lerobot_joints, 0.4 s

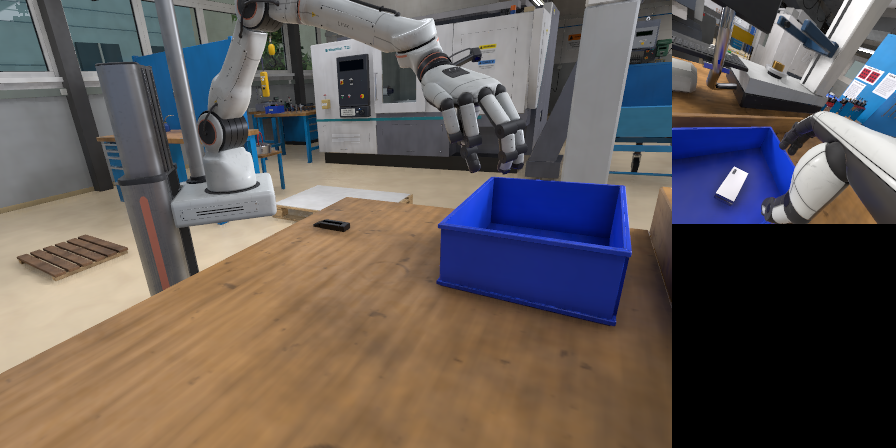R joints 43 29 84 -65 42 76, 559 -597 206, 17 -22 -96, -3 -98 22, 90, tips 22 11 177, 33 122 178, 9 122 178, -14 57 94, -30 55 85. Torso joints 518. Camera 166 -1186 346, 17 92 -34, 98 -20 -7
{"j1.pos": 43.2, "j2.pos": 29.0, "j3.pos": 83.9, "j4.pos": -64.5, "j5.pos": 41.7, "j6.pos": 76.2, "grip.pos": 66, "thumb_x.pos": 21.5, "thumb_y.pos": 10.7, "thumb_z.pos": 176.6, "index_x.pos": 33.3, "index_y.pos": 121.9, "index_z.pos": 178.1, "middle_x.pos": 9.2, "middle_y.pos": 122.3, "middle_z.pos": 177.9, "ring_x.pos": -14.4, "ring_y.pos": 57.4, "ring_z.pos": 93.8, "little_x.pos": -30.3, "little_y.pos": 55.4, "little_z.pos": 84.7, "t1.pos": 518.1}

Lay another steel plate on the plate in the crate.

{"j1.pos": 43.6, "j2.pos": 25.7, "j3.pos": 88.8, "j4.pos": -67.4, "j5.pos": 39.1, "j6.pos": 81.3, "grip.pos": 66, "thumb_x.pos": 21.5, "thumb_y.pos": 10.4, "thumb_z.pos": 176.6, "index_x.pos": 33.2, "index_y.pos": 121.6, "index_z.pos": 178.1, "middle_x.pos": 9.1, "middle_y.pos": 122.0, "middle_z.pos": 178.1, "ring_x.pos": -14.4, "ring_y.pos": 57.4, "ring_z.pos": 93.7, "little_x.pos": -30.3, "little_y.pos": 55.9, "little_z.pos": 84.2, "t1.pos": 518.0}
